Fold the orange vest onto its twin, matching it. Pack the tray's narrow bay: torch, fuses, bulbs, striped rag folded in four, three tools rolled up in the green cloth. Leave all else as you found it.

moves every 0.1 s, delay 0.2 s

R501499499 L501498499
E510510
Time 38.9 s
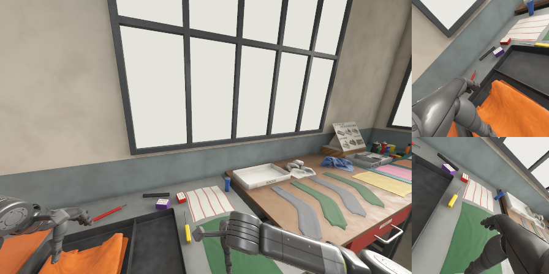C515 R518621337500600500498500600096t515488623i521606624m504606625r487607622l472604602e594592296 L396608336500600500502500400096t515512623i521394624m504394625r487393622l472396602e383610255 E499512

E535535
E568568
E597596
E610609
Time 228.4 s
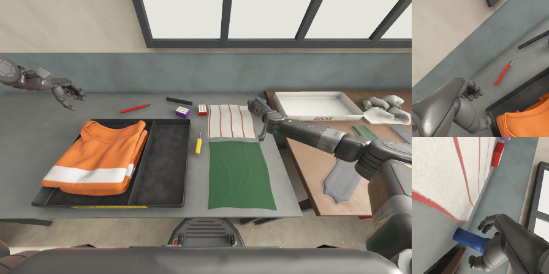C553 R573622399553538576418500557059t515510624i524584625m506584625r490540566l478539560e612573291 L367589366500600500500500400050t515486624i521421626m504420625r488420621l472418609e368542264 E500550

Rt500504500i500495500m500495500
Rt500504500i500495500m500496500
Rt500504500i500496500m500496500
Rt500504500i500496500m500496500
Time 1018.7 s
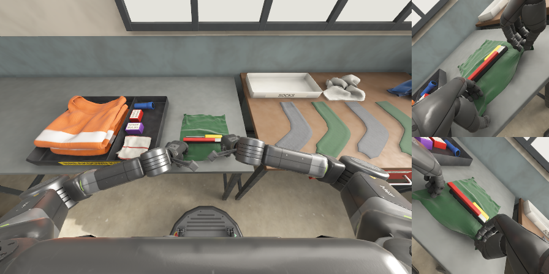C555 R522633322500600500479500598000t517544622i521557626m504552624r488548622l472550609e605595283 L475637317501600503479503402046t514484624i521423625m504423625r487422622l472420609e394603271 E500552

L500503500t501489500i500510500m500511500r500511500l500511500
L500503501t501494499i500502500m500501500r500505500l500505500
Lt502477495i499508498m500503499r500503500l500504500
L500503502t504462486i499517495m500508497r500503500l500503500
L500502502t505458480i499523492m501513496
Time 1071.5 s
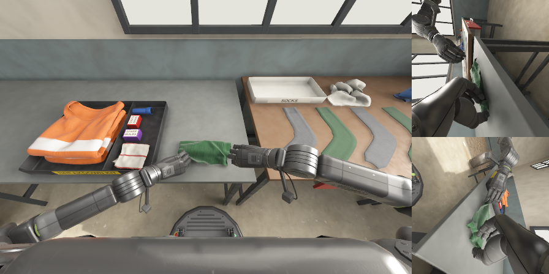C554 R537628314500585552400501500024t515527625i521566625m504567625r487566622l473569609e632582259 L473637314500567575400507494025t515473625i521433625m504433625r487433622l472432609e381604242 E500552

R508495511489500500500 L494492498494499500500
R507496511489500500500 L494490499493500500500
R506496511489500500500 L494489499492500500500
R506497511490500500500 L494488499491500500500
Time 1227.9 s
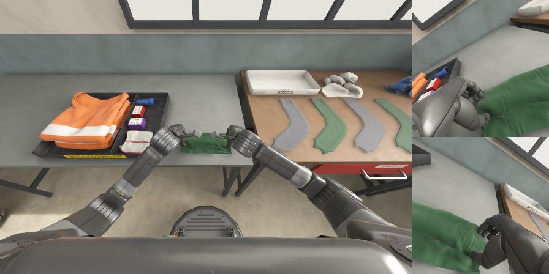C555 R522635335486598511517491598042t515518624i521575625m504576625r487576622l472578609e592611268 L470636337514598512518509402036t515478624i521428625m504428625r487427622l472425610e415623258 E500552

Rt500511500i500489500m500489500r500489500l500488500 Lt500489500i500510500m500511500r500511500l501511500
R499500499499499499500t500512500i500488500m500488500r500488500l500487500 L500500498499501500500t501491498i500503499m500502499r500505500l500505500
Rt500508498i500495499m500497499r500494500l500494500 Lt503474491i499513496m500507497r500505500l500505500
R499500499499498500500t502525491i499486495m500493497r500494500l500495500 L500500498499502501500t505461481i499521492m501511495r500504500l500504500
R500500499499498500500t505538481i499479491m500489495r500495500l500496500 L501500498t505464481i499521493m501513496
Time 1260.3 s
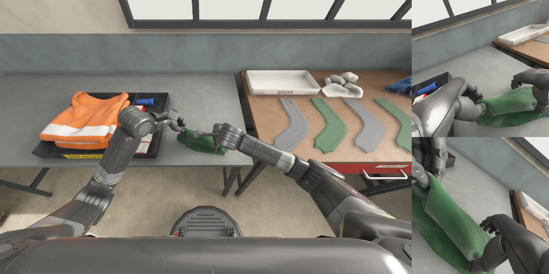C555 R508636336492600503503498600082t515498624i521595626m504595625r487596622l473593608e583606282 L472615336537593503493505400000t515455622i521442626m504448624r487450622l473448610e408617263 E500552

R500501499499500499500
hold
hold
hold
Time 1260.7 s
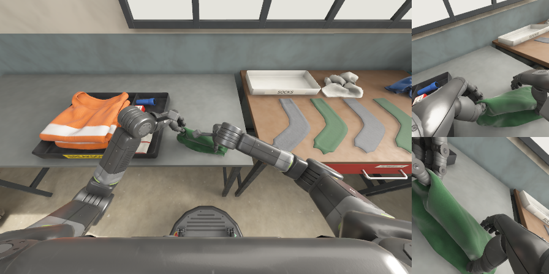C555 R508636336493600501503500600082t515498624i521595626m504595625r487596622l473593608e583606282 L472615336537593503493505400000t515455622i521442626m504448624r487450622l473448610e408617263 E500552

hold
Rm500501500
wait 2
Rt500505500i500496500m500496500r500496500l499494501
Rm500495500
Rt500505500i500496500m500495500r500496500l500495501
Rt500505500i500496500m500495500r500496500l500500499
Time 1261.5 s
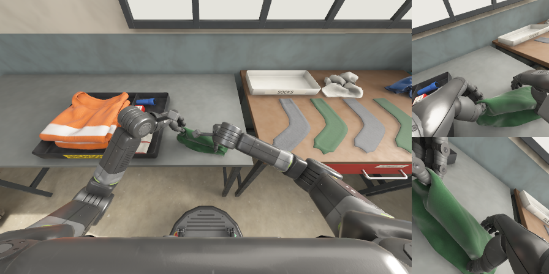C555 R508637336493600500503500600075t515502624i521592626m504592625r487593622l473585610e583606282 L472615336537593503493505400000t515455622i521442626m504448624r487450622l473448610e408617263 E500552

Rt500505500i500496500m500495500r500495500l499502498
Rt500505500i500496500m500495500r500495500
Rt500505500i500496500m500495500r500495500
Rt500505500i500495500m500495500r500495500l500497500
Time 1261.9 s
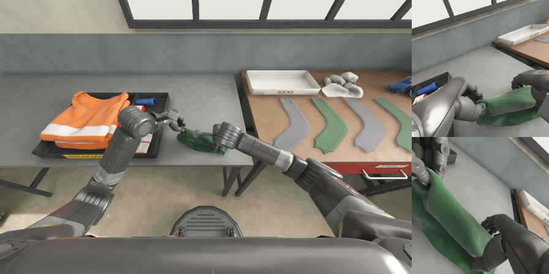C555 R508637336493600500503500600066t515507624i521588626m504587625r487588622l473584610e583606282 L472615336537593503493505400000t515455622i521442626m504448624r487450622l473448610e408617263 E500552

Rt500505500i500496500m500495500r500495500l500494500
Rt500504500i500495500m500495500r500495500
Rt500505500i500495500m500495500r500495500l500496500
Ri500495500m500495500r500495500l500495500
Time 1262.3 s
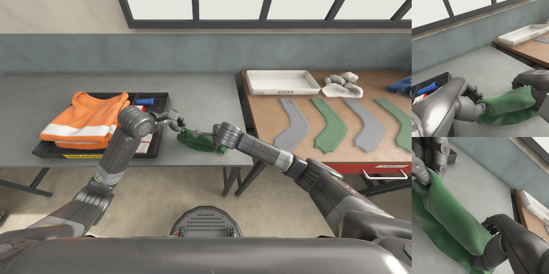C555 R508637336493600500503500600057t515511624i521583626m504582625r487582622l473580609e583606282 L472615336537593503493505400000t515455622i521442626m504448624r487450622l473448610e408617263 E500552

Ri500495500m500495500r500495500l500495500
Rt500505500i500495500m500495500r500495500l500495500
R500500499t500501500i500494500m500494500r500494500l500495500
Rt500501500r500494500l500495500
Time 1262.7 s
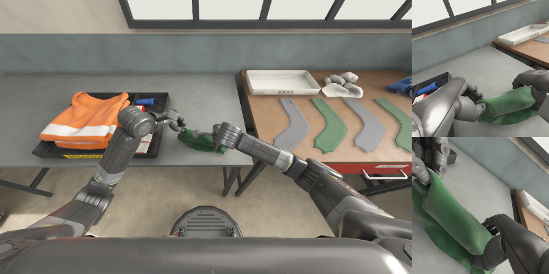C555 R508637336493600500503500600051t515512624i521578626m504578626r487577622l472574609e583606282 L472615336537593503493505400000t515455622i521442626m504448624r487450622l473448610e408617263 E500552

Ri500494500m500494500r500494499l500495500
Rt499502500i500493500m500494500r500493499l500495500
Rt499502500i500493500m500494500l500495500
Ri500492499m500493499r501494500l500495500
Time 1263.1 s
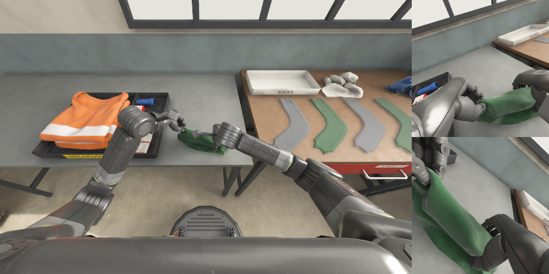C555 R508636336493600501503499600051t516508625i521575626m504574626r487572622l472568609e583606282 L472615336537593503493505400000t515455622i521442626m504448624r487450622l473448610e408617263 E500552

Rt499502500i500491499m500493499r501494500l500495500
Ri500491499r500494500l500495500
Rt499503500i500497499m500494499r500493499l501495500
Rm500494500r500493499l501494500
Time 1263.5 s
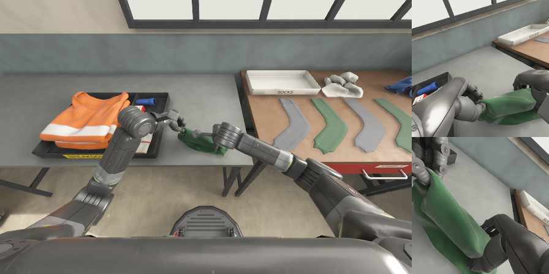C555 R508637336493600501503500600051t516502624i521569626m504568626r487566622l472561609e582606282 L472615336537593502493505400000t515455622i521442626m504448624r487450622l473448610e408617263 E500552

Rt498504500r500493499l500494500
Rm500494499r500498499l500494500
Rt497504500i500499500m500493499l501493499
Rt498506501m500497499r501497499l501499500
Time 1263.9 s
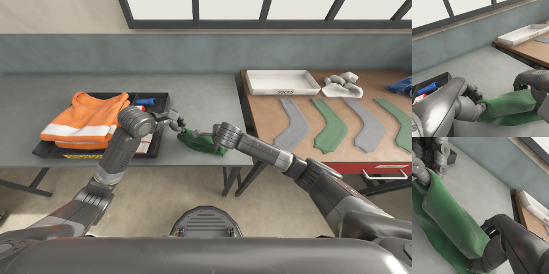C555 R508636336493600501503500600052t518501624i521568625m504566626r487563623l471555610e582606282 L472615336537593503493505400000t515455622i521442626m504448624r487450622l473448610e408617263 E500552

Rt498515500i500494499m501495498r501498499l501509499
Rt499523499i500491497m501493497r501497499
Rt499527499i500489497m501492497
hold
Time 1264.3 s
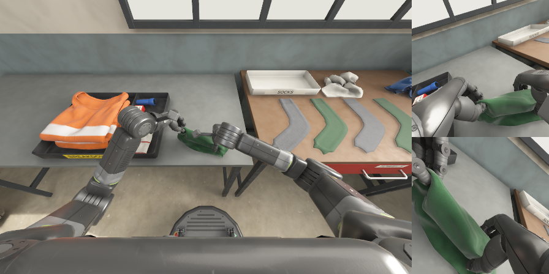C555 R508636336494600501503500600051t518501624i521568626m504566626r487563622l472558609e582606282 L472615336537593503493505400000t515455622i521442626m504448624r487450622l473448610e408617263 E500552

Rt499523498i500488498m500493499r500496499l501499500
Rt499521497i499488498m500494500l502499500
Rt500516496i499489498m500492499r500499500l501499500
Rt500513497i500490498m500491499r500499500
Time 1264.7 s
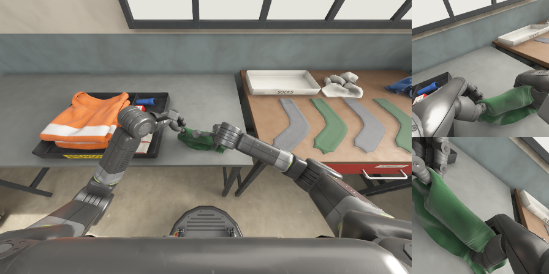C555 R508637336493600500503500600016t517524623i521556623m504556624r488561621l472562609e583606282 L472615336537593503493505400000t515455622i521442626m504448624r487450622l473448610e408617263 E500552

Rt500512497i500490498m500491499r500499500
Rt500513497i500490498m500492499r500499500 L501499499
Rt500515496i499489497m500492498r500499500
Rt501516496i499489497m501491498r500499500
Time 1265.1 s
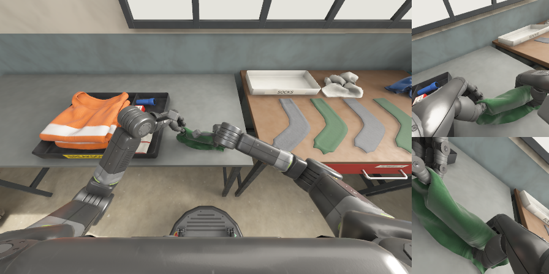C555 R508637336493600500503500600010t516526623i521552624m504550625r488559621l473561609e582606282 L472615336537593503493505400000t515455622i521442626m504448624r487450622l473448610e408617263 E500552

Rt501517495i499488496r500499500
Rt501518495m501492497r500499500
Rt501519495i498487495r500499500
Rr500499500
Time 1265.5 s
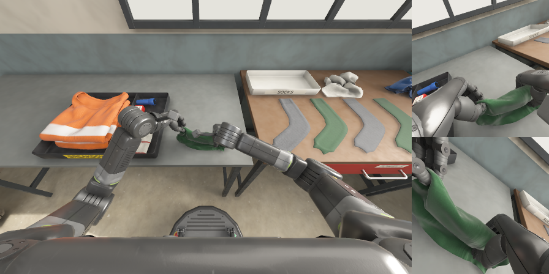C555 R508637336494600500503500600009t516525623i523551625m505547625r488558621l473561609e582606282 L472615336537593503493505400000t515455622i521442626m504448624r487450622l473448610e408617263 E500552

Rt501520495r500499500
Rr500499500
Rt501521495i498487495r500499500
Rr500499500
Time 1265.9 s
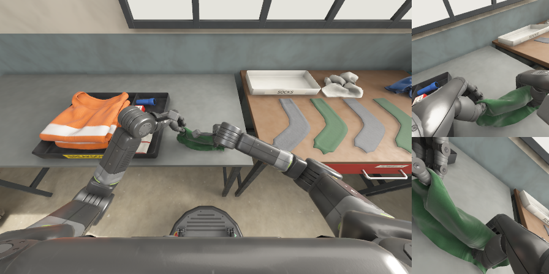C555 R508637336494600500503500600009t515524624i522551625m505547625r488557621l473561609e582606282 L472615336537593503493505400000t515455622i521442626m504448624r487450622l473448610e408617263 E500552

Ri498486495r500499500
Rr500499500
Ri497485494r500499500
Rt502523494r500499500
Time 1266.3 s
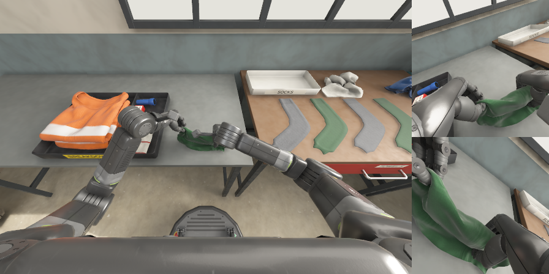C555 R508637336494600500503500600010t515524624i524552626m505546625r488556621l473561609e582606282 L472615336537593503493505400000t515455622i521442626m504448624r487450622l473448610e408617263 E500552

Rr500499500
hold
Rr500499500
hold
Rr500499500
Rr500499500
hold
Rr500499500
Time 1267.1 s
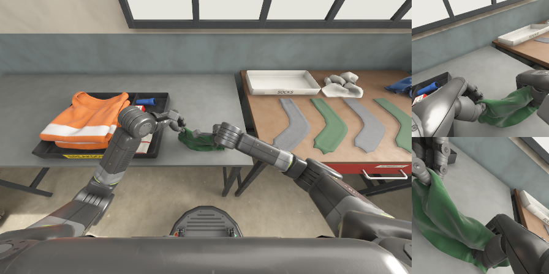C555 R508637336493600500503500600009t515524624i523551626m505546625r488554621l473561609e582606282 L472615336537593503493505400000t515455622i521442626m504448624r487450622l473448610e408617263 E500552

hold
Rr500499499
Rr500499499
Rr500499500
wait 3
Rr500499500
hold
hold
Rr500498499
hold
hold
R501498499
hold
R500496500 L500498499
R500494500
R500492500 L499497500
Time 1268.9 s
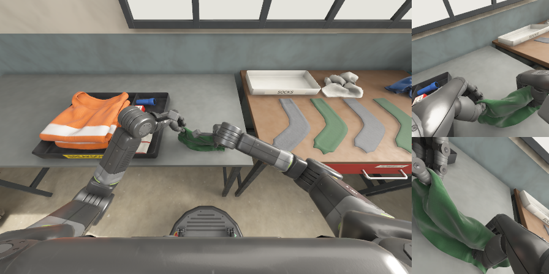C555 R508637335493600500503500600010t515524624i523551626m505546625r487551621l473561609e583606282 L472615336537593503493505400000t515455622i521442626m504448624r487450622l473448610e408617263 E500552

R500491499 L499497500
R500491499 L500497499
R500491499 L500497499
R501491499 L500497499
